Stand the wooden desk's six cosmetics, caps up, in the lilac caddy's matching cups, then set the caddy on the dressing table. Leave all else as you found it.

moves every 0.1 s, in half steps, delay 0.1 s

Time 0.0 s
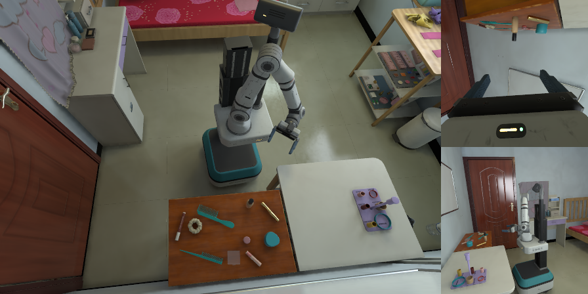C564 R579753374452507413587515453110e556672439

hold
B504500495
B513500481
B524499460
B534499440
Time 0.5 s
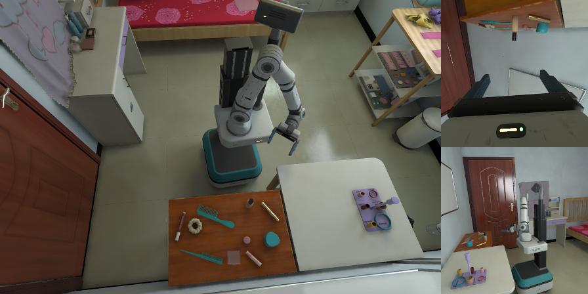C564 R578752370450507413586515452110e556672436

R498500498 B540498423
B543497414
R496500497 B540498413
B532498421
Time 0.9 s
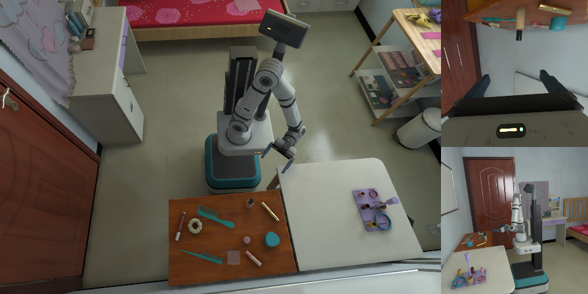C564 R566753348438507422578515440110e554672418

B522497437
R500500502 B509496460
hold
hold
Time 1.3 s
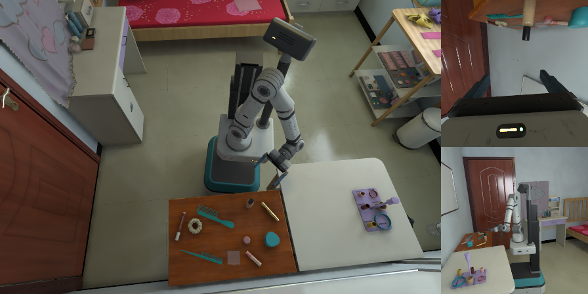C564 R557753337430507429571515431110e552672406

R502500500
hold
R502500500
hold
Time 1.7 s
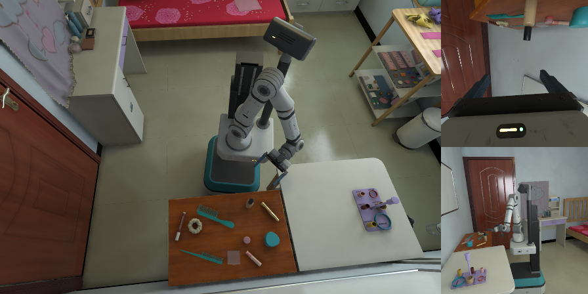C564 R556753337429507430570515430110e553672406

hold
hold
R532498494498504489500 B500500500
R567498489496510479500
R601498483492518466500
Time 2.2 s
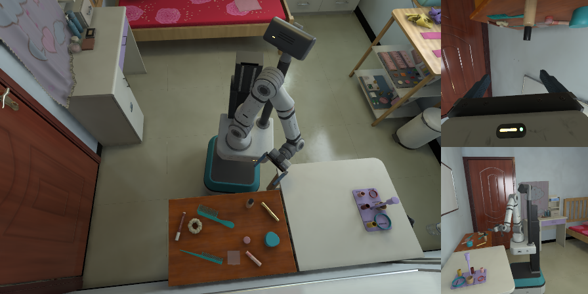C564 R558753337429509431570513430110e553672406

R616498480490522455500
R624498479488526445500
R624500481487528439500
R622502481488530437500
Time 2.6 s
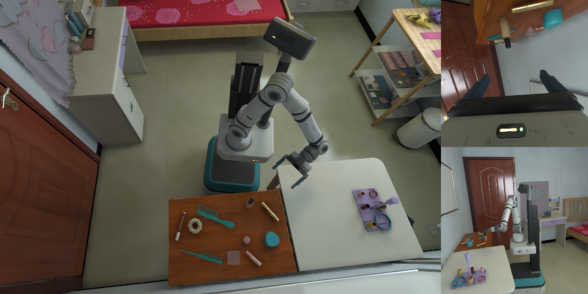C564 R581752334424527441559489420110e564675401

R620502480488530435500
R618502480486530434500
R614500481486530434500
R612500481487532432500
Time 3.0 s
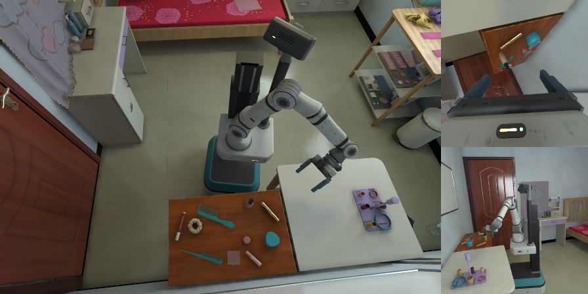C564 R606753330432556453528461412110e572679397

R612500481487532432500
R612500479485532432500
R614498479484530434460
R616496478486530434460
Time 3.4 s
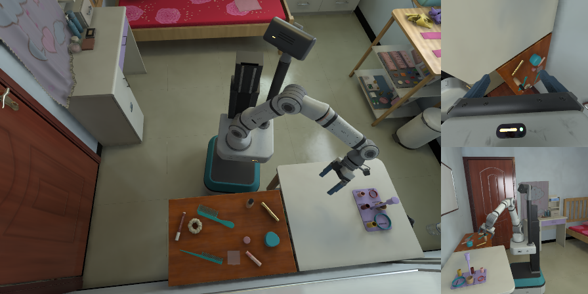C564 R630753327454580460486450415110e578682393

R621496476487532432460
R623494475487532432460
R625492475487530432462
R631490474486530434500
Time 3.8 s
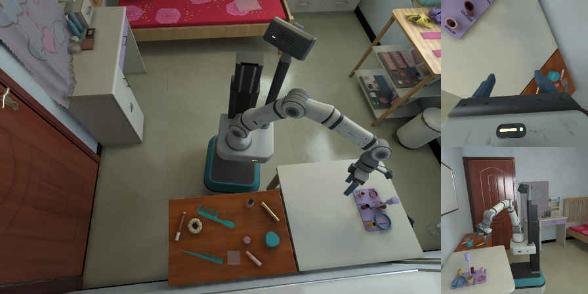C564 R654752322485590459446458427081e582685391

R636488471486530436500
R636488471487528440500
R632488470488524447500
R617488474492518458500
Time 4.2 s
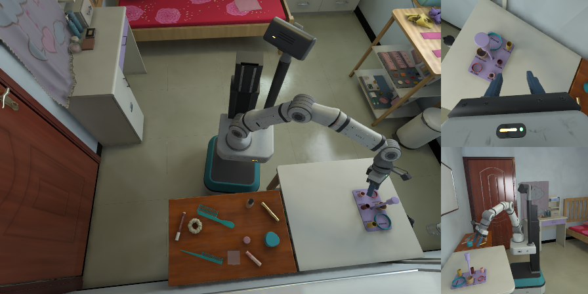C564 R682749317515586451418483445052e590691388

R596492480494512470500
R556494486495506485500
R522498494497502493500
hold
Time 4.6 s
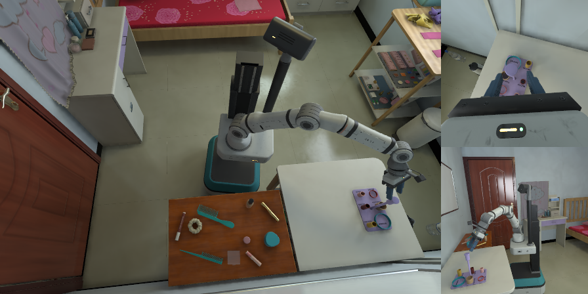C564 R701748313528579446411499454052e601701385

hold
R508530491
R518556481
R519568477498500502500
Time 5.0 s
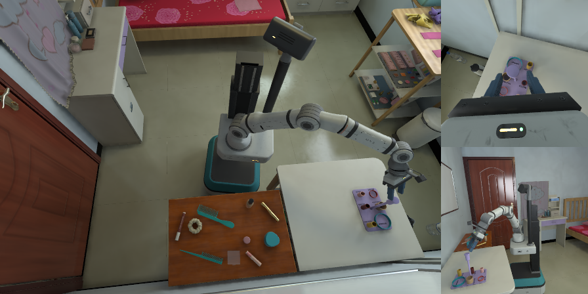C564 R702748313529579446411500454052e601701385

R512556480
R507542487
R506536489
R503524493
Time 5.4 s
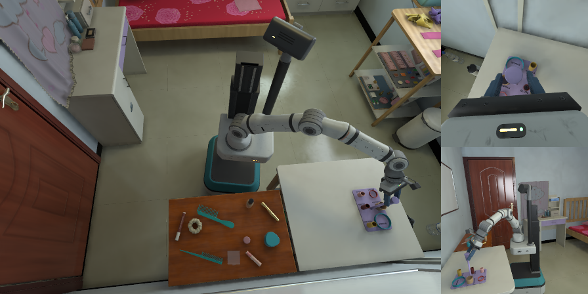C564 R705761309528578445411499454052e605707382

R501516494500500500465
R501510496
hold
R500500500
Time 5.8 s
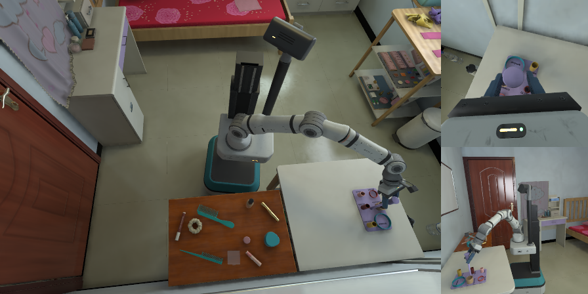C564 R706766307528578445411499454052e606709381

hold
hold
hold
hold
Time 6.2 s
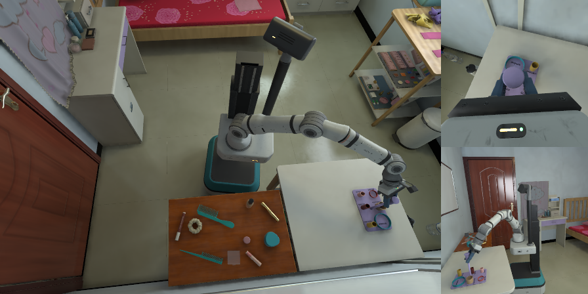C564 R706766307528578445411499454028e607709381

hold
R498480500500498500490
R492460500500496500490
R466450497500488500500
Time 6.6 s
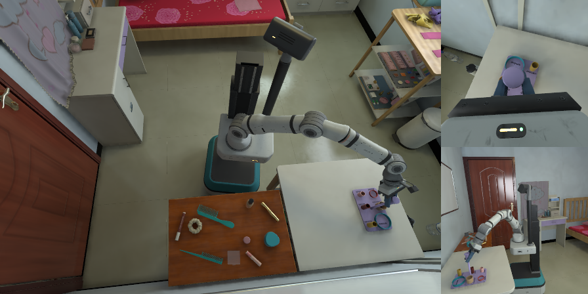C564 R706764307528579445412499453026e606708381

R438458496500478500500
R414474494500468500500
R403488494500462500500
R405496494500460500500
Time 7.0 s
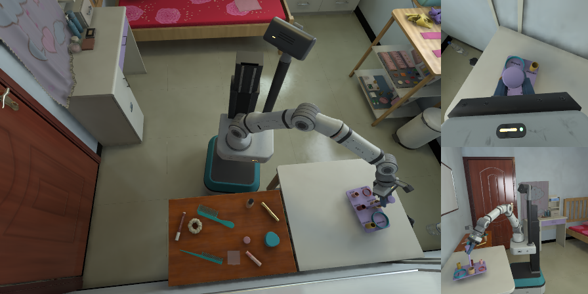C564 R695757306536578450419500441025e594696382

R411498495500460502500
R421498497500462502500
R425498498500462502500
R427498498500462502500
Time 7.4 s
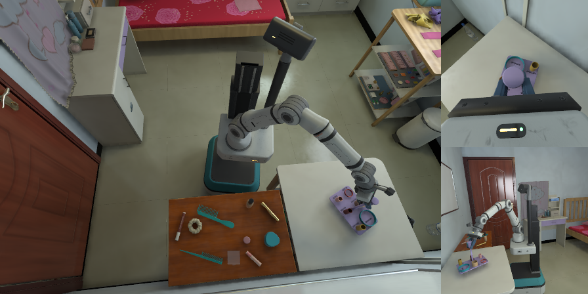C564 R675757305550578464441500419025e578686383

R425498498498462502500
R421498497498460500500
R413498497500458500500
R403498496500458500500
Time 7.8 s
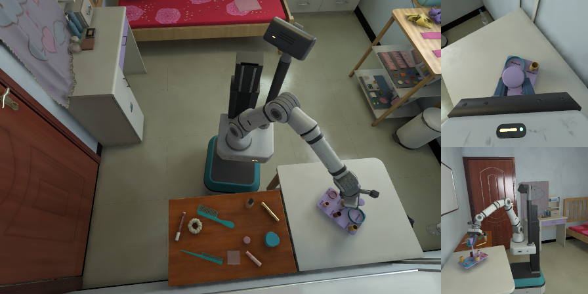C564 R659757304558578479466500406025e567681383

R401498497498460500500
R409502497498466500500
R425510498500474502500
R450522496500484502500
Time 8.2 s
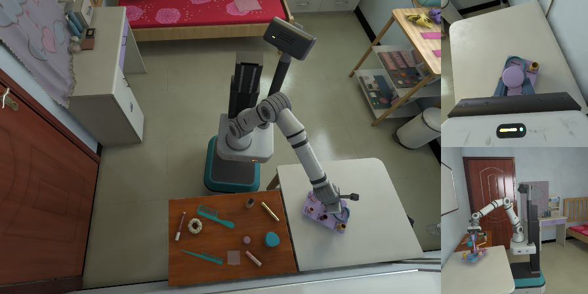C564 R640757303562578494491500400025e558679381

R470530498500492500500
R486532499
R494526499
R498520502500500502500
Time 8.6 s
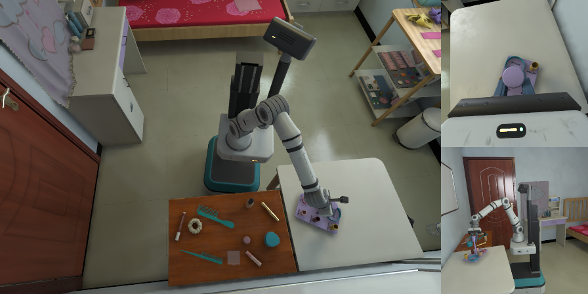C564 R634763303562578498497500400025e556680379

R500514502
R500508500
hold
R502504500
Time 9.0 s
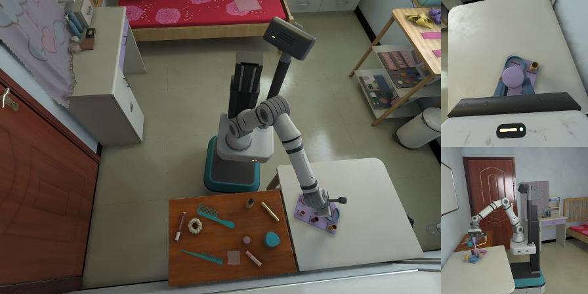C564 R634765303562578498497500400025e557680378

hold
hold
R502506500500500500521
hold
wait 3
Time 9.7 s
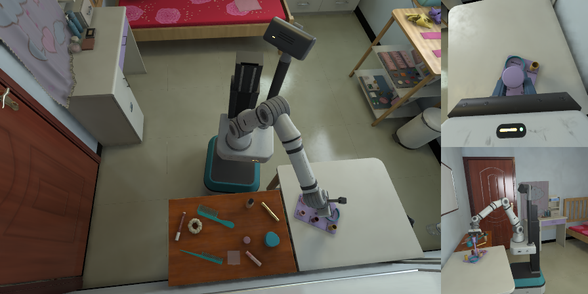C564 R634766303562578498497500400034e557680378

hold
R488486500498500502500
R463462501496500501500
R429446497484498509512
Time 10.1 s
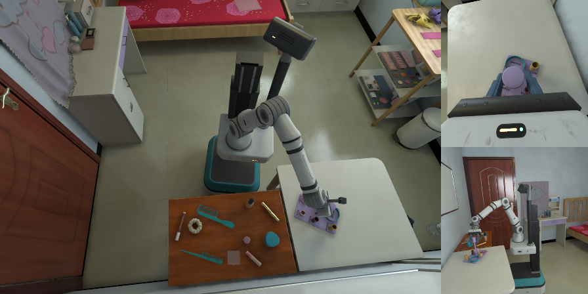C564 R633766303562579498497500400046e556680378

R399448487467492522500
R383466475454486536500
R376486468452482546500
R381508463455476552500
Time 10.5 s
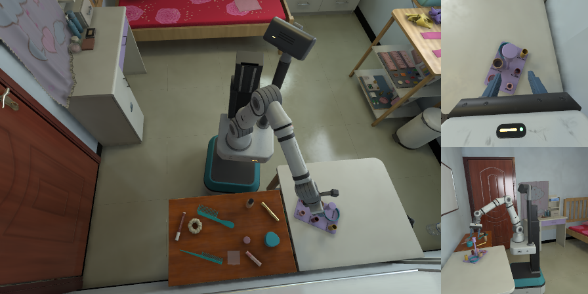C564 R618757301554583487501484401058e548675389

R388520460458472557500
R393528461462468558500
R399530462464466558500
R399530462468462559500
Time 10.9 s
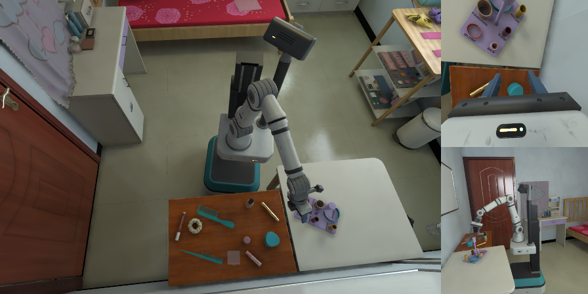C564 R592759292524591465534458415058e545673394

R401532463472460560500
R397532462478458559500
R393534461482458560500
R386536460485458558500
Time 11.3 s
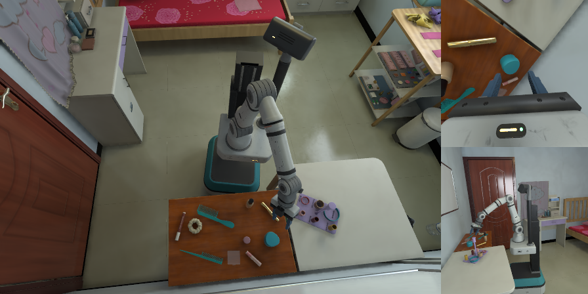C564 R571765285500587450571465439058e544673393

R382538459489460555500
R386538460495468546500
R401534465499480535500
R429526476500490520500
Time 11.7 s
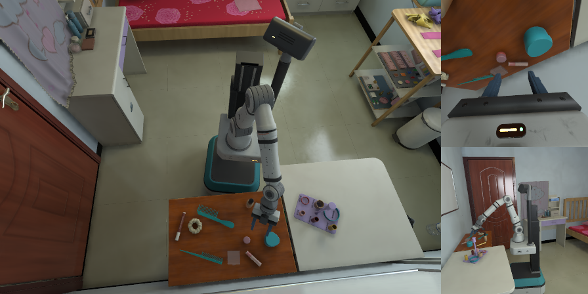C564 R548773276484579441593491463058e542675387

R465512489
R490504498
hold
hold
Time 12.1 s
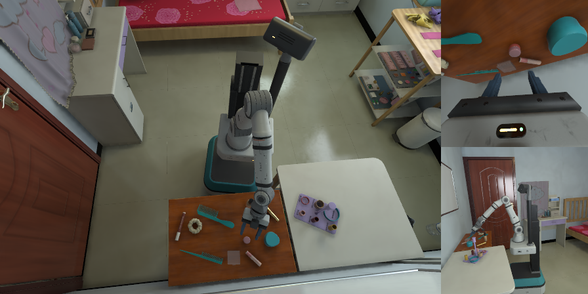C564 R539776273480578440595500468058e540676383

R501530494500502502500
R504560489
R503572484
R499558485
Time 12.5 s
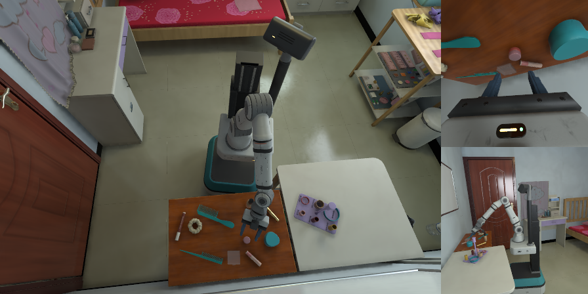C564 R539782272479577440594500467058e541678378

R496542487
R496534489
R496524491
R497516495500500500470
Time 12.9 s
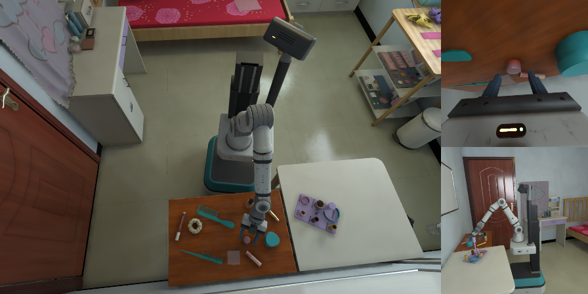C564 R539792269479577440594500467058e542681370

R499510496
hold
R500502500
hold
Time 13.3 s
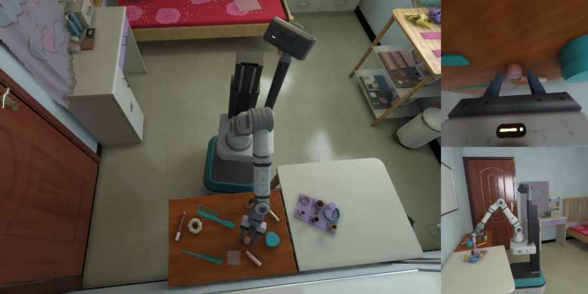C564 R539795268479578441594500467050e542683368

hold
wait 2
R500498500500500500495
hold
hold
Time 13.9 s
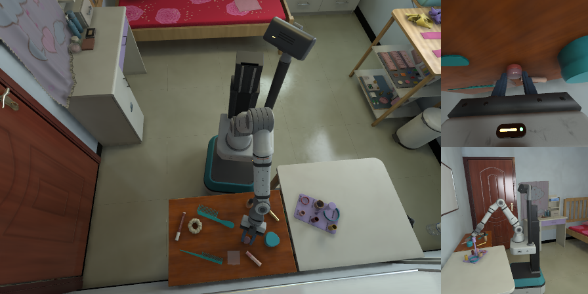C564 R539795268479578441594500467032e542683368

hold
R505472505
R516444511500498500500
R543426531500490500500
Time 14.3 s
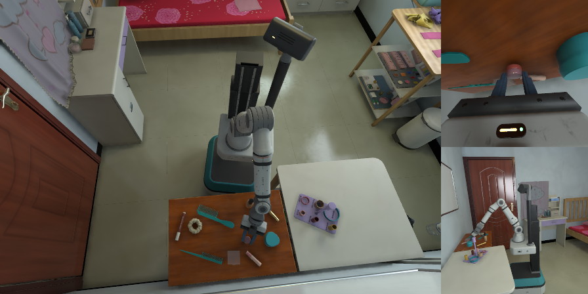C564 R539791269479577440594500467032e542682369

R570432550500484500500
R589440564500478500500
R597452570500474500500
R600468572500472500500
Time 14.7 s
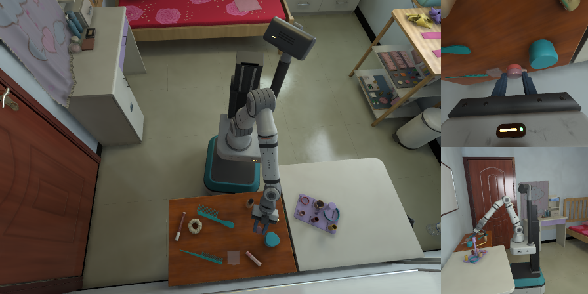C564 R554778279486577438598500478032e543676385

R604480575502470500500
R611496570502468500500
R614508565502468500500
R619516560500468498500
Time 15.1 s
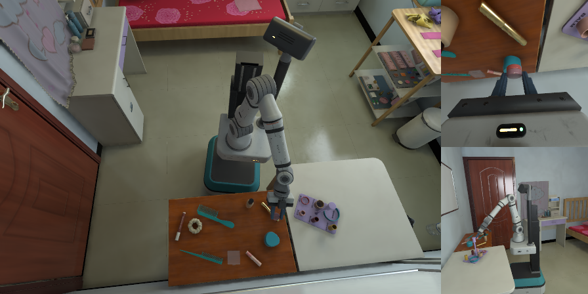C564 R575774294499577437600501500032e544672398

R619516558500468498500
R621518558500468498500
R620520556502470500500
R616524553502474500500
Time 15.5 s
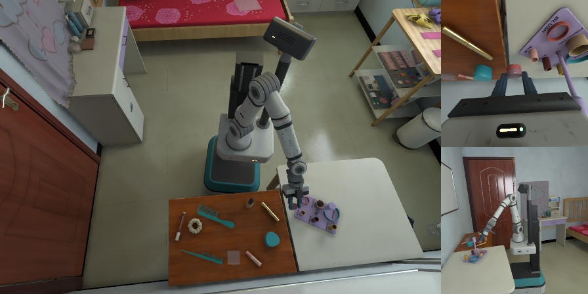C564 R599777306513577438598501521032e548672400

R609530549500478498500
R584540539500484498500
R554546525
R524532511500496498500
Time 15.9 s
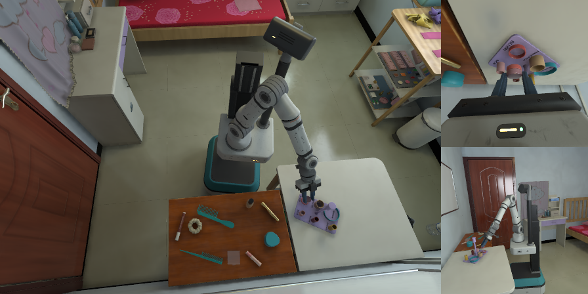C564 R618784316521578440594501534032e556674397

R507514503
hold
R500500500
hold
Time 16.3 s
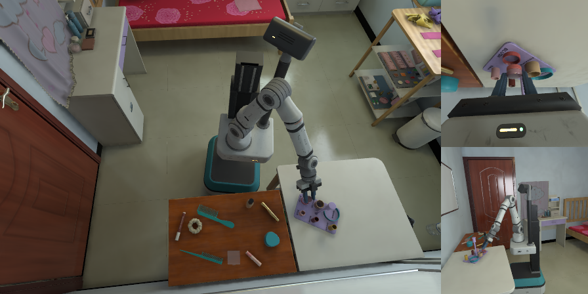C564 R620787317522577441594500535032e559675395

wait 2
R498506500
R496512499
R494516499502500502500
R496514501
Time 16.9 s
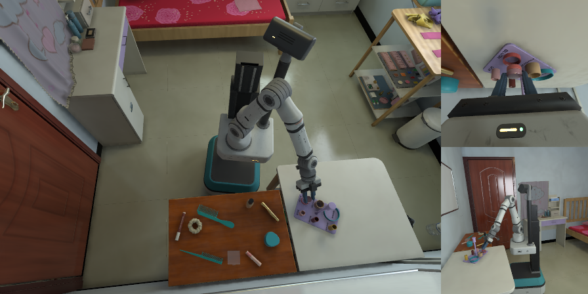C564 R620788317522577441594500535032e559675395

R498512502
R498510500
R500512500
R500514500
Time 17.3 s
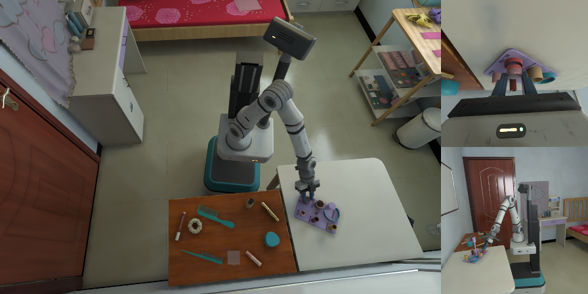C564 R619791317521578441594501535032e561676394

R500514500
R500510500500500500514
R500506500
hold
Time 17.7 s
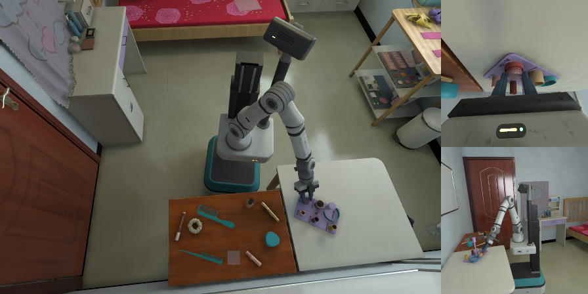C564 R619793317521578441594501535034e562677392

hold
hold
hold
R486474499
R469448492498504498540
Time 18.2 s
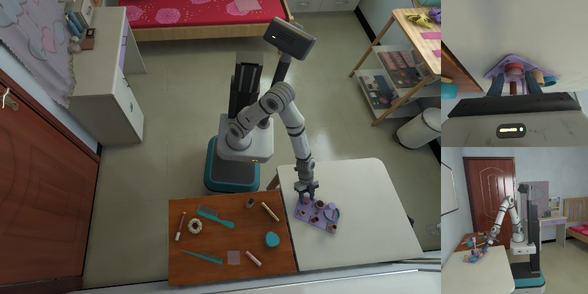C564 R619794317521578441594501535046e562677392

R441442466496516497540
R420458438496530499540
R406472417498540502540
R403478414498542502538
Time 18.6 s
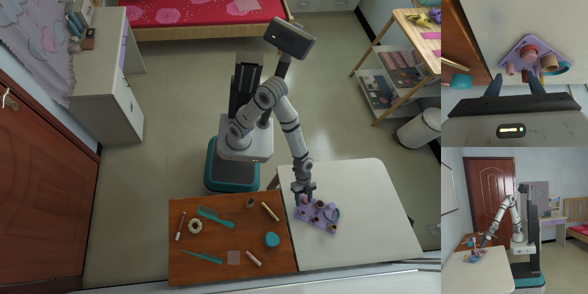C564 R609784310516577438597500525058e555674396

R403486412500544502500
R403488412502544502500
R403488412502542502500
R406488415502540500500
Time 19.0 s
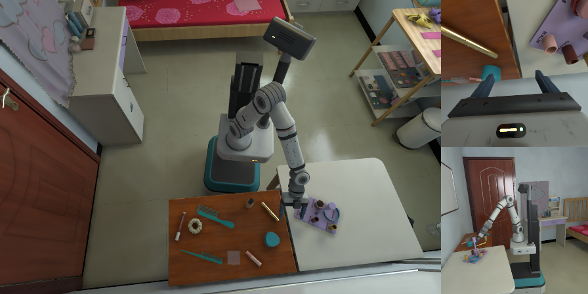C564 R589781292496577436600501495094e553675389

R417490425500534498500
R432492438498526498500
R460494464498514500500
R487496485
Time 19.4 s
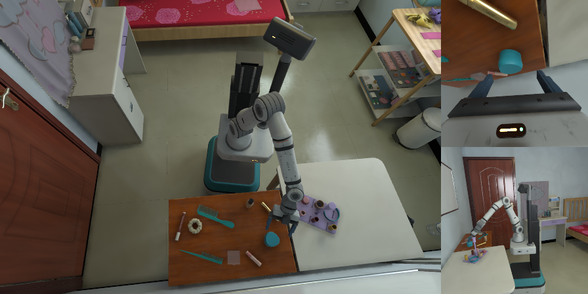C564 R572779276482578440596500471096e552678380

hold
hold
hold
hold
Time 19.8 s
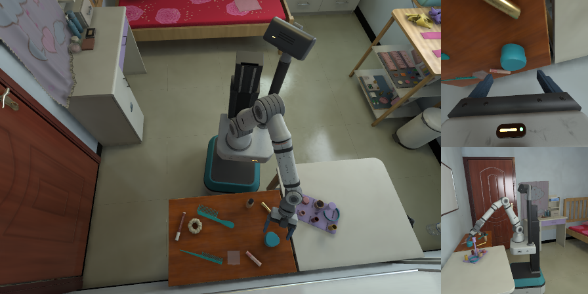C564 R571778274480577440595500470096e552679379

R498524491
R493546482498502500500
R492556480
R495544485
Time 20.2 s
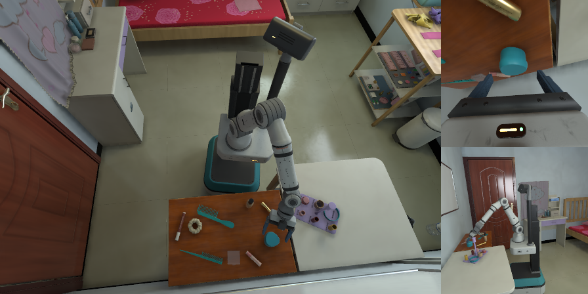C564 R570784272480577439595500469096e553680376

R496534489
R496528489
R495520493
R497514495500500500469
